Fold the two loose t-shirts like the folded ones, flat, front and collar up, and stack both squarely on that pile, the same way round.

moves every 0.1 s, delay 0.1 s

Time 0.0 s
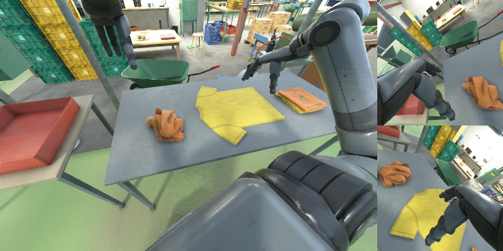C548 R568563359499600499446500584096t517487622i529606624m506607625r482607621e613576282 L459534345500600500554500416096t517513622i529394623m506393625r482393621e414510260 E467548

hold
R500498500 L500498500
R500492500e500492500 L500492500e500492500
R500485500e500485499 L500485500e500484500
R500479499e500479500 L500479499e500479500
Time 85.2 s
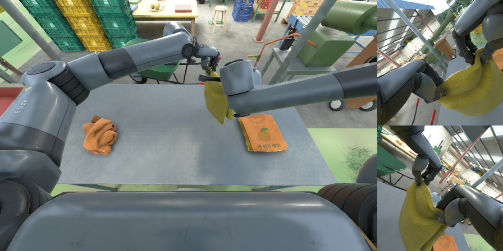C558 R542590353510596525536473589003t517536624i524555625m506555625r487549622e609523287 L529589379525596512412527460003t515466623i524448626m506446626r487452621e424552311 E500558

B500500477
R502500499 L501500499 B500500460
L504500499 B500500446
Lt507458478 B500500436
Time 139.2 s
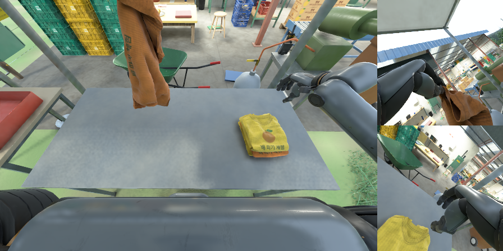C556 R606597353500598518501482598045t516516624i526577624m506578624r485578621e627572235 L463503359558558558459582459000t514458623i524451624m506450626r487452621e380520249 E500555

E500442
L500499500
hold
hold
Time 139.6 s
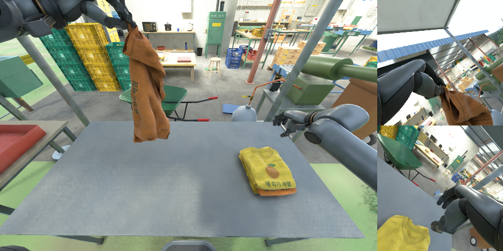C543 R606602351501598518501482598045t516516624i526577624m506578624r485578621e627576232 L463507356558558558459582459000t515458623i524451624m506450626r487452621e380524246 E500543

hold
hold
hold
hold
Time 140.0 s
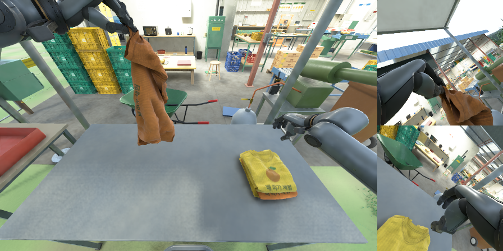C542 R606602351500598518501482598045t516516624i526577624m506578624r485578621e627576232 L463508356558558558459582459000t515458623i524451624m506450626r487452621e380524246 E500542

hold
hold
hold
hold
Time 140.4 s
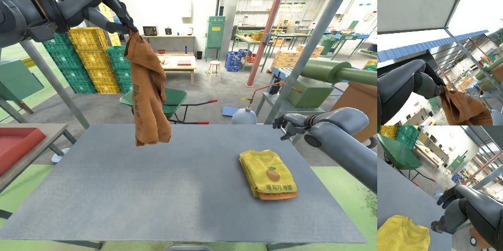C542 R606602351500598518501482598045t516516624i526577624m506578624r485578621e627576232 L463508356558558558459582459000t514458623i524451624m506450626r487452621e380524246 E500542

hold
hold
hold
hold
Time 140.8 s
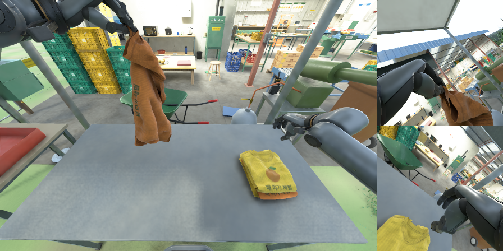C542 R606602351500598518501482598045t516516624i526577624m506578624r485578621e627576232 L463508356558558558459582459000t514458623i524451624m506450626r487452621e380524246 E500542

hold
hold
hold
hold
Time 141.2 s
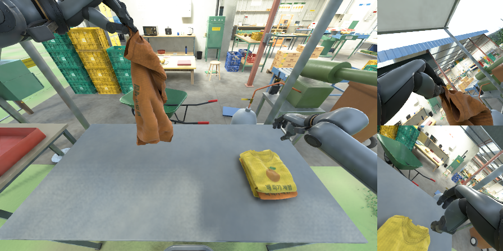C542 R606602351500598518501482598045t516516624i526577624m506578624r485578621e627576232 L463508356558558558459582459000t514458623i524451624m506450626r487452621e380524246 E500542

hold
hold
hold
hold
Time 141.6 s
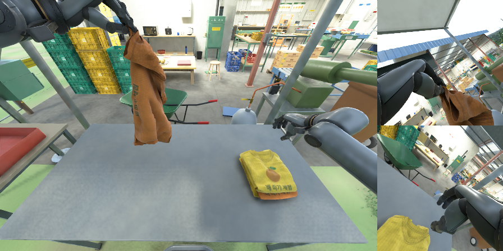C542 R606602351500598518501482598045t516516624i526577624m506578624r485578621e627576232 L463508356558558558459582459000t514458623i524451624m506450626r487452621e380524246 E500542

hold
hold
hold
hold
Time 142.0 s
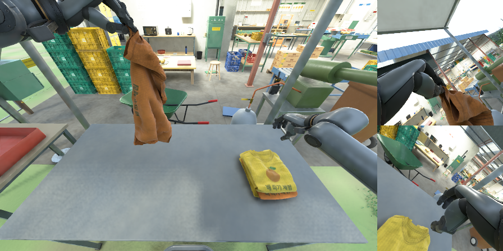C542 R606602351500598518501482598045t516516624i526577624m506578624r485578621e627576232 L463508356558558558459582459000t514458623i524451624m506450626r487452621e380524246 E500542

hold
hold
hold
hold
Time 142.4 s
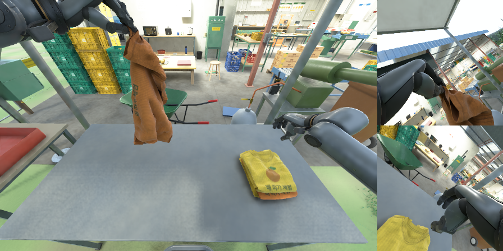C542 R606602351500598518501482598045t516516624i526577624m506578624r485578621e627576232 L463508356558558558459582459000t514458623i524451624m506450626r487452621e380524246 E500542

hold
hold
hold
hold
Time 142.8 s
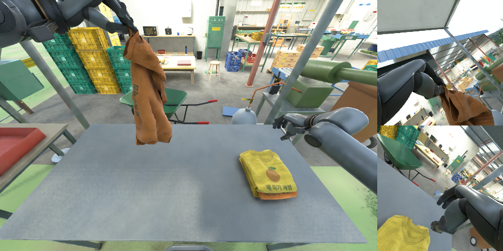C542 R606602351500598518501482598045t516516624i526577624m506578624r485578621e627576232 L463508356558558558459582459000t514458623i524451624m506450626r487452621e380524246 E500542

hold
hold
hold
R493496497503497500500
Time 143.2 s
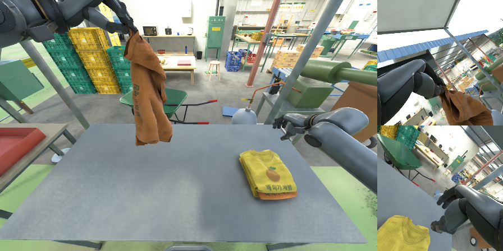C542 R606602351500598518501482598045t516516624i526577624m506578624r485578621e627576232 L463508356558558558459582459000t514458623i524451624m506450626r487452621e380524246 E500542

R485491495505494501500
R480488494506492501500
R478488494507491502500
R476487493508491502500
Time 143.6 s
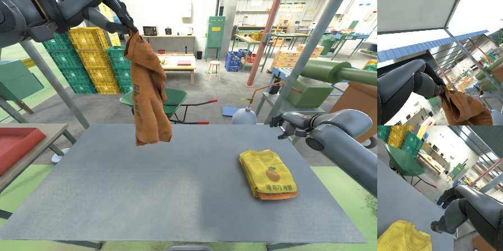C542 R598597349496596526490473596045t516516624i526577624m506578624r485578621e626579228 L463508356558558558459582459000t514458623i524451624m506450626r487452621e380524246 E500542

R475486493509490502500
R473485494509489502500
R471485494509489502500
R468485494510489502500
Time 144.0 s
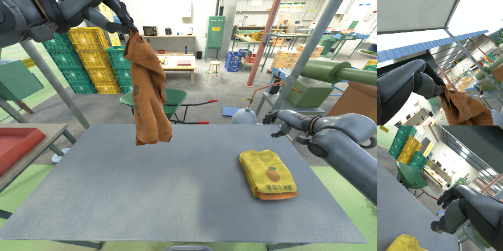C542 R587592347490592537478462590045t516516624i526577624m506578624r485578621e625582226 L463508356558558558459582459000t514458623i524451624m506450626r487452621e380524246 E500542

R467484495509489502500
R466484496508489503500
R466484496507489504500
R466484496506489505500
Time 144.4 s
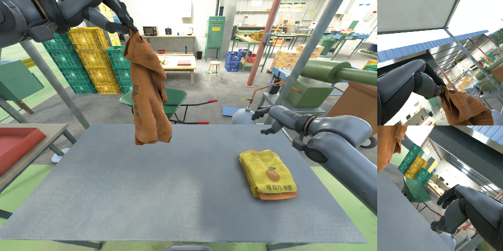C542 R572584345480586547466449579045t516516624i526577624m506578624r485578621e624584225 L463508356558558558459582459000t514458623i524451624m506450626r487452621e380524246 E500542

R465484497506489504500
R465484497506489504500
R465485497506490504500
R466485498505490504500
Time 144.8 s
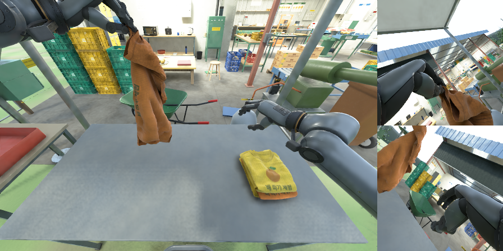C542 R557577344467580550457440568045t516516624i526577624m506578624r485578621e624585230 L463508356558558558459582459000t514458623i524451624m506450626r487452621e380524246 E500542

R467486498505491504500e503493517
R469487499505491504500e506485515
R471488499505492503500e505486516
R474489499504493503500
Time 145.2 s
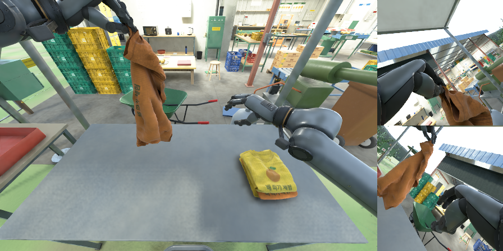C542 R541570343455574551452432555045t516516624i526577624m506578624r485578621e625580239 L463507356558558558459582459000t514458623i524451624m506450626r487452621e380524246 E500542

R477491499504494503500
R486494499502496502500
hold
hold
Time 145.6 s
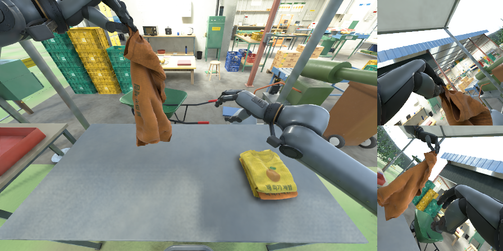C542 R534567343450571550450429550045t516516624i526577624m506578624r485578621e625581243 L463507356558558558459582459000t514458623i524451624m506450626r487452621e380524246 E500542

R501500500
hold
hold
hold
hold
